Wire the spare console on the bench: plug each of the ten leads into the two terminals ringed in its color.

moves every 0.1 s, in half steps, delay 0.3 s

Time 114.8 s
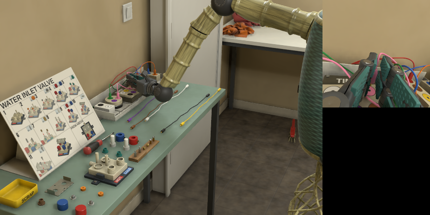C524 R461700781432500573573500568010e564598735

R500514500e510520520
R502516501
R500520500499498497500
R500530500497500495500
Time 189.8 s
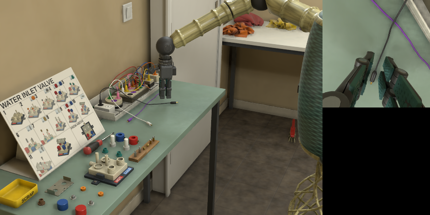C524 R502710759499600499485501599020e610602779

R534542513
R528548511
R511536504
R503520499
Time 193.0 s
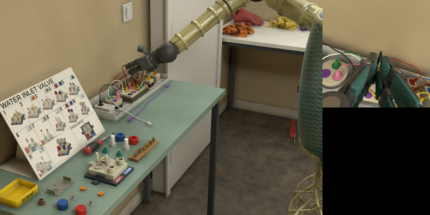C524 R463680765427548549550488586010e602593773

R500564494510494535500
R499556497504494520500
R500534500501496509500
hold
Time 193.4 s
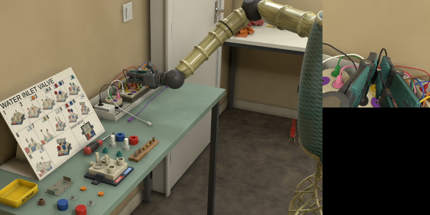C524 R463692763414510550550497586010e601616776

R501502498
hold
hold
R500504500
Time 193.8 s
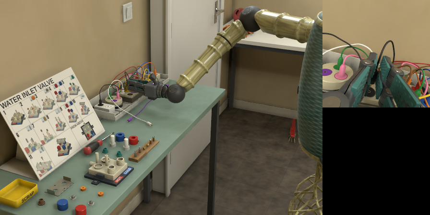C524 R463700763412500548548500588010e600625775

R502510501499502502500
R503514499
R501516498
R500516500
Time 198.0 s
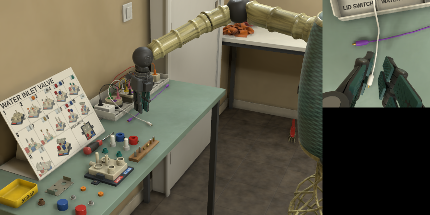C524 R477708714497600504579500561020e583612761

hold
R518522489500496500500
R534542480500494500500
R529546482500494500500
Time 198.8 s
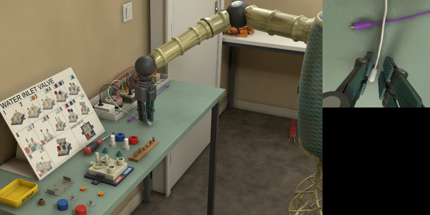C524 R482717709500600500577500563020e582617761

hold
R498500499500500500480
hold
R501498498
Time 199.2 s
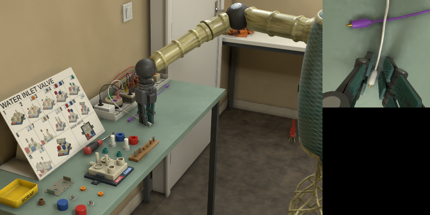C524 R482719709500600500577500563020e582619761

hold
R500494500
R495466503502500501500
R487434506505498504500
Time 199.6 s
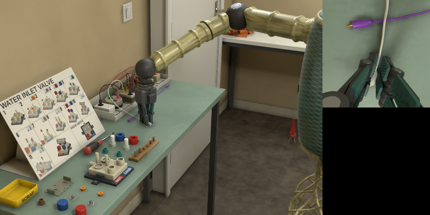C524 R482719709500600500577500563010e582619761

R463416517513494511500
R437418530522488516500
R415416539529486520500
R406414543534484524500
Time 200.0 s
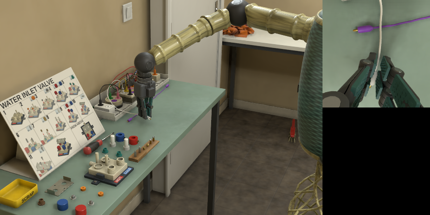C524 R479710710498600503577500564010e583615761

R403412544537482529500e476450465
R405416545540482532500e481458468
R413428541541482537500
R423446536541484541500
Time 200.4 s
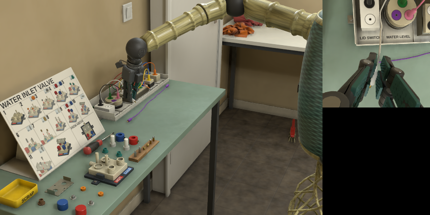C524 R464694717484597519571497571010e578603755

R445470526542486545500
R465492516541488549500
R483514507536488552500
R496532499534490551500e500548513
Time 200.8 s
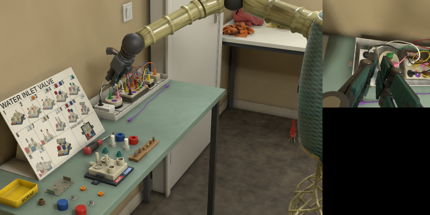C524 R445679726457580542563493578010e575595749

R504544495531490552500e491568508
R507552492531490554500e489580503
R506562494527490551500e483592494
R504572493523490545500
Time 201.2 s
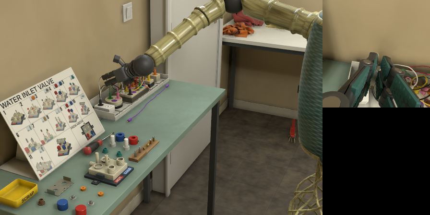C524 R440680729431547555559493580010e574598749

R501566496513492532500
R498554499505494516500
R499528502502498507500
hold
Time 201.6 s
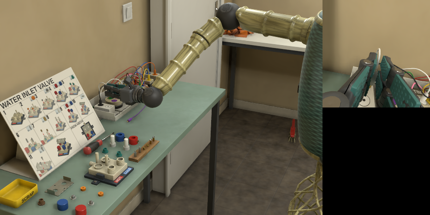C524 R441694727416505554554499584010e571616748

hold
hold
R501508498
R501516498
R501518498
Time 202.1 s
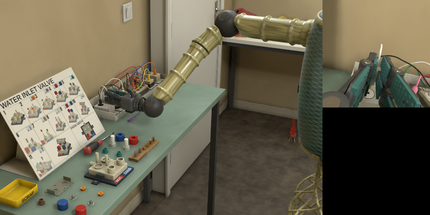C524 R441699728415500553553500585010e569624747

R500516500
R503516499499498497500
R501520498
R503528499497500495500
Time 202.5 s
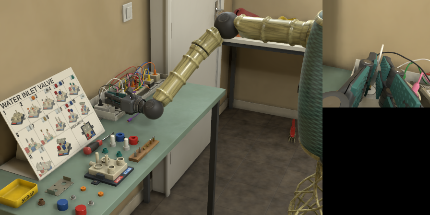C524 R441702728415500553553500585010e569626746

R503534499
R503534499496500494500
hold
R501514498497500495500
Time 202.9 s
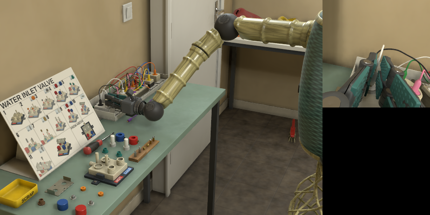C524 R441704728415500553553500585010e569627746

R501506498499500497500
R500502500
hold
hold
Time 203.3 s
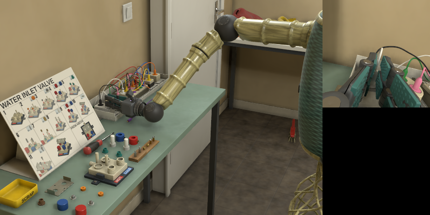C524 R441705728415500553553501585010e569628745

R501502498500500500510
hold
hold
hold
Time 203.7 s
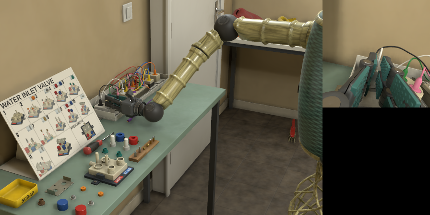C524 R441705728415500553553500585010e569628746

hold
hold
R526496485497502497500
R549492472492508493500
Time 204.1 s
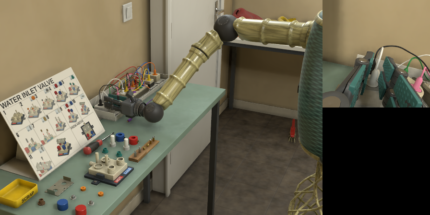C524 R441705727415500553553500585020e569628745

R551488475482518486500
R536492487471528478500
R525494496465534472500e501476503
R519494500463536471500
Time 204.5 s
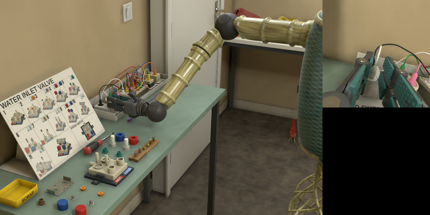C524 R446704725417504555555502583020e570626748

R516492501463534471500
R516496501463534471500
R516498503463536473500
R515498501461536477500
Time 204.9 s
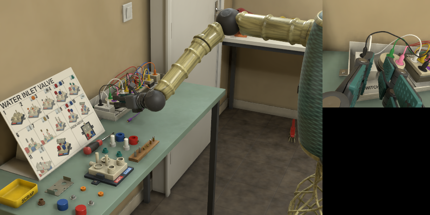C524 R452703723431528567571507570020e571622749

R515498501461534479500
R515500501460534481500
R514502502459536484500
R513504500458538488500
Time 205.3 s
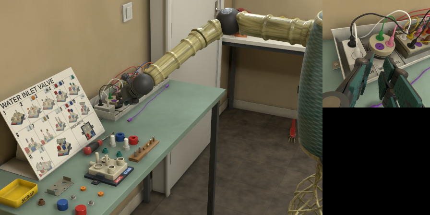C524 R456702724461562568589508545020e571622748

R513506500458538493500
R511506499460538495500
R513510500461538498500
R511510499460538501500
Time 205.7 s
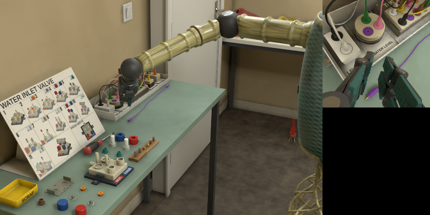C524 R459703724486584552598506517020e571626748

R513514500460538501500
R514516502460538501500
R516522501466532501500
R518526504475524504500
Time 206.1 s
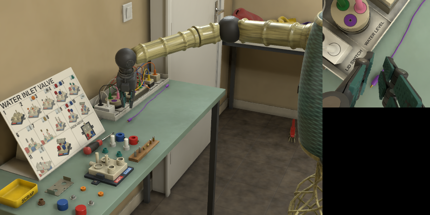C524 R461704723499596527599505487020e573632751

R513520500486512504500
hold
hold
hold
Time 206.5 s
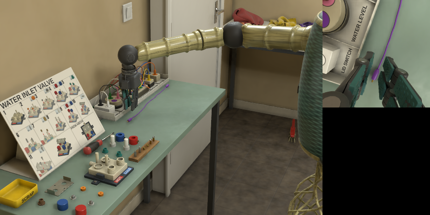C524 R465709724501600502593500464020e579639756

R500520481502508501500
R501540466502514501500e490528484
R501546471501510498500
R500534487
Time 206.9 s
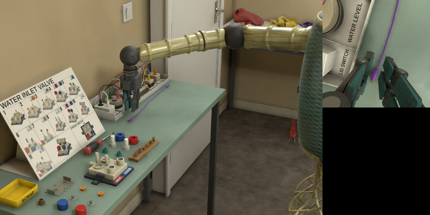C524 R465710724500600499593500462020e580640757

R503520499
hold
hold
hold
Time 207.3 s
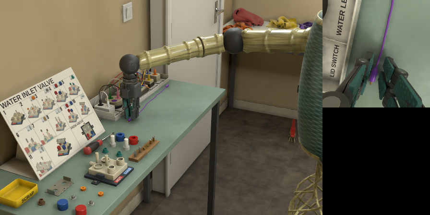C524 R465718719501600500590499456020e579645754

hold
hold
R500500500500500500480
hold
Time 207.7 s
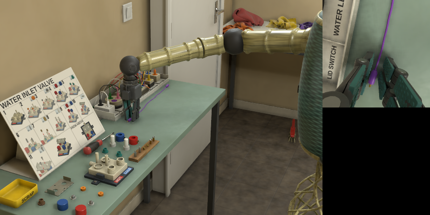C524 R465719719501600500590499456020e579645754

hold
hold
R501480498502500501500
R501446496504500499500
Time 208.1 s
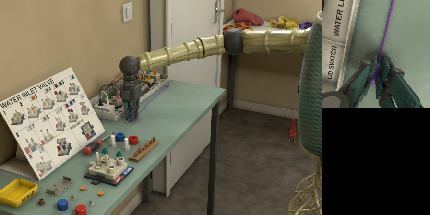C524 R465719719501600500590499456010e579645754

R507416492514496496500
R516402482530490491500
R523392474544486487500
R525386468552486483500e456412460
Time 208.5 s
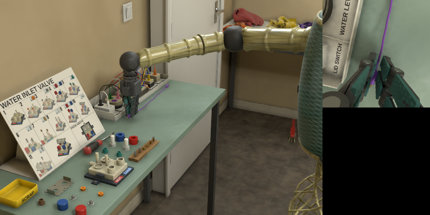C524 R466712719501600503590500456010e579642755

R528384467556484483500
R528384467558484483500
R527384469558484483500
R527384469558484483500
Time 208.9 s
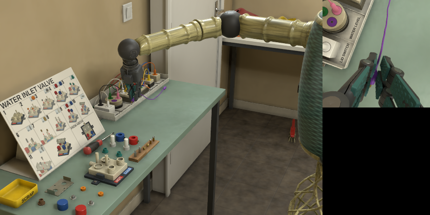C524 R471689713508594534594505466010e573625751

R524394472558482485500e469396433
R517408480557478487500e479382430
R504434495554472490500e489382431
R492464512548464495500e499410451
